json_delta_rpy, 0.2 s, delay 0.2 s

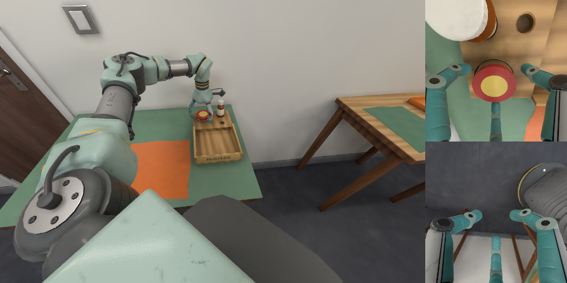R 347 -420 215, 0 0 -100, -33 94 0, 54, tips 0 -35 146, 30 17 147, -30 17 147. L 551 457 52, 0 1 -100, -29 -96 -1, 92, tips 0 54 146, 46 -27 146, -46 -27 146. Base. Head 37 47. Camera 88 48 519, 54 41 -73, 60 -80 0

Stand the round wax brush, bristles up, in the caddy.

{"left": {"position": {"x": -0.6, "y": 0.8, "z": 24.3}, "grip": 0.42, "thumb": {"thumb_x": 0.0, "thumb_y": -6.0, "thumb_z": 0.1}, "index": {"index_x": -4.4, "index_y": 3.2, "index_z": 0.1}, "middle": {"middle_x": 4.8, "middle_y": 2.4, "middle_z": 0.1}}}
